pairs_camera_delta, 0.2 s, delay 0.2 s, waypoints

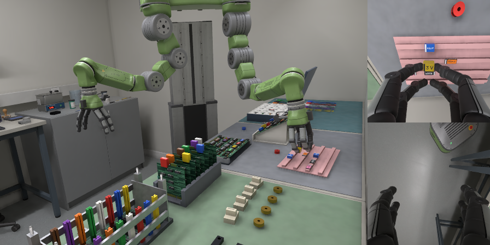R -381 28 1103, 6 96 26, 92 4 -39, 126, tips 18 -74 147, 18 74 147, -18 74 147, -18 -74 147. L 444 94 952, 22 97 13, 65 -24 73, 18, tips 18 17 147, 18 -18 146, -18 -9 145, -18 10 144. Base. Camera 425, -6 -96 -26

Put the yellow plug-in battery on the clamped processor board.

R: position x=-1 y=+0 z=+1 rotation rx=-0.1 ry=-0.2 rz=-0.4 middle middle_x=+0 middle_y=+0 middle_z=+0 | L: position x=-41 y=-13 z=+12 rotation rx=+3.6 ry=+10.9 rz=+2.9 grip=-15 thumb thumb_x=+0 thumb_y=-5 thumb_z=-2 index index_x=+0 index_y=+4 index_z=-1 middle middle_x=+0 middle_y=-2 middle_z=+0 ring ring_x=+0 ring_y=+2 ring_z=+0 | base forward=+0 left=+0 turn_left=+0.0
